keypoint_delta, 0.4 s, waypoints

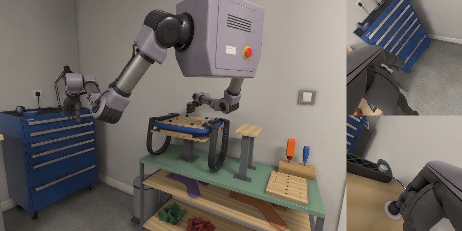R 125 248 1524, -23 93 27, -48 -35 80, 0, tips 21 44 80, 20 46 124, 5 43 75, -11 40 66, -27 38 60. L -514 198 996, 0 100 0, 56 0 -83, 96, tips 15 12 123, 26 -105 124, 5 -106 125, -16 -106 122, -40 -102 103. Base. Camera 1263, 0 17 99, 100 -2 0

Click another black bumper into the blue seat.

R499488500503501496503501497t500500499i501508502m500499501r500500500l500500500 L500500499500500499500500499t500500500 B500500500
